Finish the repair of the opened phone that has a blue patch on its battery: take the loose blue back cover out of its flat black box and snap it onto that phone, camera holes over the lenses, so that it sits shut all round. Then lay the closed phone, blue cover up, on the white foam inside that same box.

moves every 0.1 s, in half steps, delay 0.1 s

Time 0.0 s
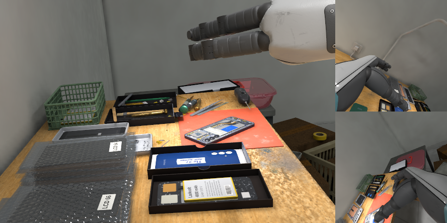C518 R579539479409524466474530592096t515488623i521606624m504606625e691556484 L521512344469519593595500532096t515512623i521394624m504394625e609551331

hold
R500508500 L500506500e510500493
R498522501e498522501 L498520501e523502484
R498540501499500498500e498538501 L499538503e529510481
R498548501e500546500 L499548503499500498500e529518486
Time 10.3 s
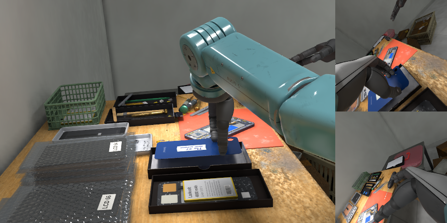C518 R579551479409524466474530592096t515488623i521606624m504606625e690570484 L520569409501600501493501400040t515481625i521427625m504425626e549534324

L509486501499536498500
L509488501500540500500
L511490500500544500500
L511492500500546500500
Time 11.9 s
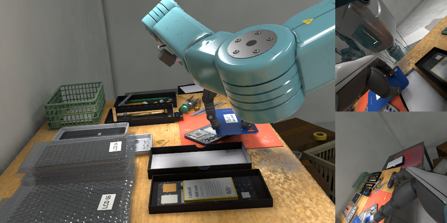C518 R579551479409524466474530592096t515488623i521606624m504606625e690570484 L526563417502600498400502508040t515481625i521427625m504425626e526526360

L504502531500552500500e484462555
L504502529500548500500e487460551
L505502528500544500500e491464550
L505502528500540500500e496468547
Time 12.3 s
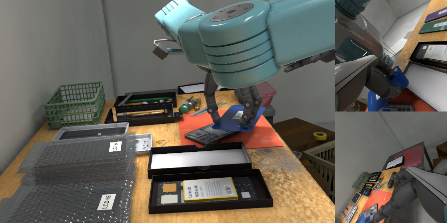C518 R579551479409524466474530592096t515488623i521606624m504606625e690570484 L526563423501600498411502546040t515481625i521427625m504425626e522518372

L506502526500536500500e498472542
L506502524500534500500e499476539
L507502523500530500500e501480534
L507502521501526502500e502480530
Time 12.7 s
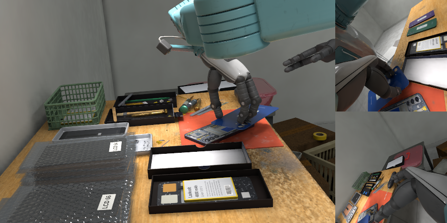C518 R579551479409524466474530592096t515488623i521606624m504606625e690570484 L527564429500600497427502568040t515481625i521427625m504425626e522512382

Le501486517
L502500504502504499500
L500500500
L500500500500500500500
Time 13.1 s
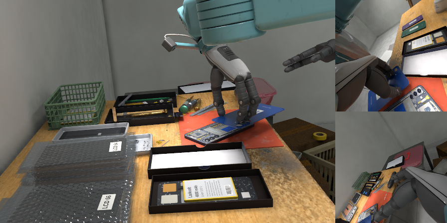C518 R579551479409524466474530592096t515488623i521606624m504606625e690570484 L528564431499600498436501577040t515481625i521427625m504425626e522509386

L496500502
L484504513500502500500e503490518
L469508524500504500500e506482534
L461508532500504500500e508480544
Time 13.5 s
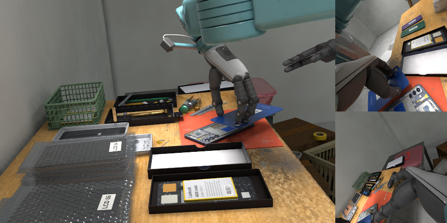C518 R579551479409524466474530592096t515488623i521606624m504606625e690570484 L527564432500600498436501577040t515481625i521427625m504425626e522509387

L461510532500504500500e511484547
L463510531e513486547
L466510527501502502500e515488546
L471514523501504502500e515498541
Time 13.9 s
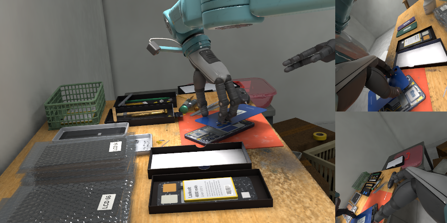C518 R579551479409524466474530592096t515488623i521606624m504606625e690570484 L519566439500600498438502578040t515481625i521427625m504425626e525505397

L475516519
L487520510
L495524504
L500524500
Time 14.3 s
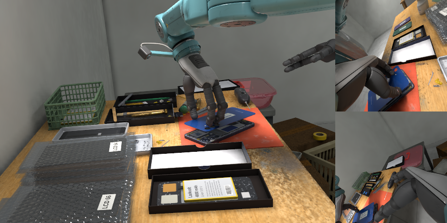C518 R579551479409524466474530592096t515488623i521606624m504606625e690570484 L514570443500600498439502580040t515481625i521427625m504425626e528506404

L500520500
L500514500
L500510500
L500508500
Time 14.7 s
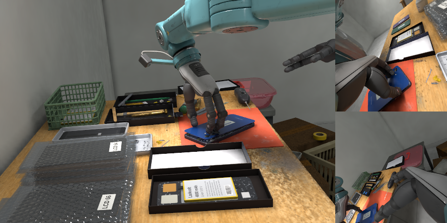C518 R579551479409524466474530592096t515488623i521606624m504606625e691570484 L514574443499600498439501580040t515481625i521427625m504425626e528508405

L500506500
hold
hold
hold
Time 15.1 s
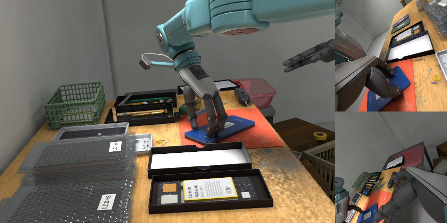C518 R579551479409524466474530592096t515488623i521606624m504606625e691570484 L514575443499600498439501580039t516480625i521429625m504424626e529509405

Lt500490498
Lt500493498i500498500m500505498
Lt499499500i500495501m500502499
Lt499503500i500492501m500501499
Lm501500499
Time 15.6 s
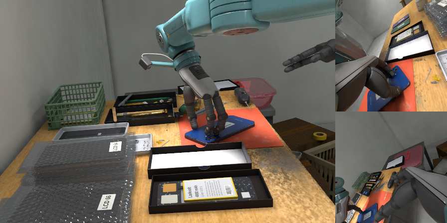C518 R579551479409524466474530592096t515488623i521606624m504606625e691570484 L514575443499600498439501580038t516480624i521430625m504423626e529509405

Lt499503500i500495500
Li500498500
Lt500501500
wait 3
L500492500
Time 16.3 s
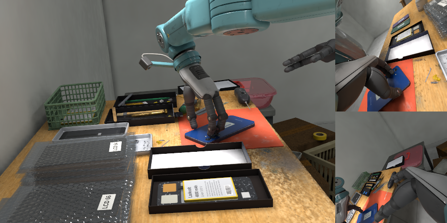C518 R579551479409524466474530592096t515488623i521606624m504606625e691570484 L514575443499600498439501580045t515483624i521423626m504423625e529509405

L502484499
L505476502501500497500
L513474505
L527482512
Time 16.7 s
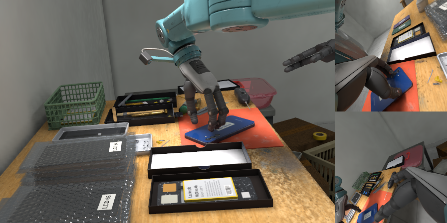C518 R579551479409524466474530592096t515488623i521606624m504606625e691570484 L515572443500600498439502580045t515483624i521423626m504423625e528508404

L540492518
L543498521e504494509
L538500519
L523500512
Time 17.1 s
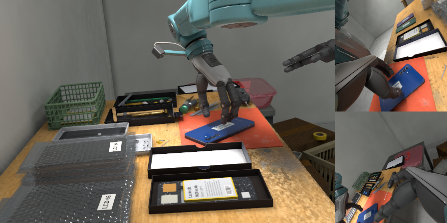C518 R579551479409524466474530592096t515488623i521606624m504606625e691570484 L522570447500600498440501580045t515483624i521423626m504423625e528506405

hold
hold
hold
L502510499t500498500i500502500
L500518500t500490499i500506499m500502500
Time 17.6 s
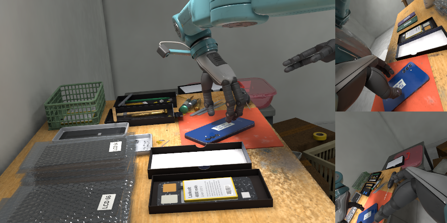C518 R579551479409524466474530592096t515488623i521606624m504606625e691570484 L524570448500600498439502580045t515483624i521423626m504423625e528506406

L500522500t500497500i500502500m499500500
L500520500t500490498i500506499m500504499
L500518500t500503500i500499500m500501500
L500514500
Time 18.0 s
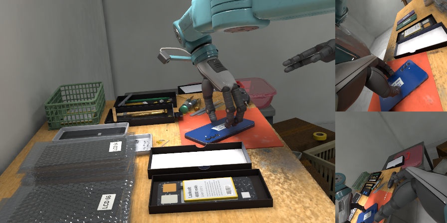C518 R579551479409524466474530592096t515488623i521606624m504606625e691570484 L525574448500600498439502580036t515477624i521427625m504425625e529508406

L500512500
L500516500t500505501
L497520499t499506501
L499526498
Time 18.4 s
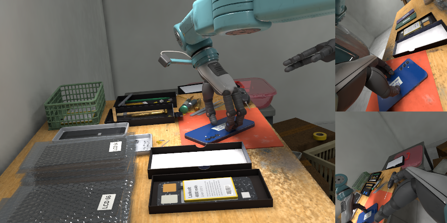C518 R579551479409524466474530592096t515488623i521606624m504606625e691570484 L525575448500600499439501580035t516476623i521426625m504425625e529509407

L499530498t499508502i500499501m500500501
L498532501
Lt499509502
Lt498511502
